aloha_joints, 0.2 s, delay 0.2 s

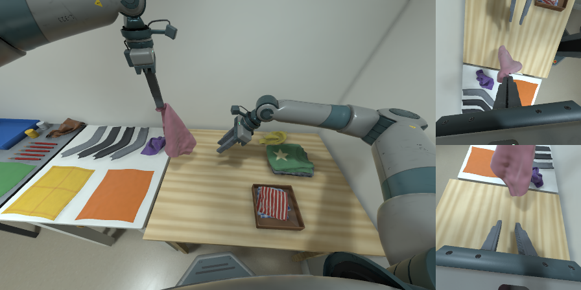R joints 79 46 -85 117 86 -55 -9, 572 -71 181, 14 57 -81, 98 -21 3, 36. L joints 111 30 -89 93 -71 100 -15, 603 140 395, -1 1 -100, -98 -17 1, 2. Torso joints 735. Base. Camera 136 -9 660, 68 -8 -73, -11 -99 0
[1.935, 0.522, -1.561, 1.627, -1.238, 1.748, -0.261, 0.01, 1.385, 0.801, -1.489, 2.037, 1.496, -0.956, -0.163, 0.28, 0.735, 0.000, 0.000, 0.000]

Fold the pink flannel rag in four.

[1.953, 0.511, -1.594, 1.598, -1.229, 1.726, 0.066, 0.02, 1.379, 0.796, -1.492, 2.090, 1.386, -0.925, -0.002, 0.28, 0.735, 0.000, 0.000, 0.001]
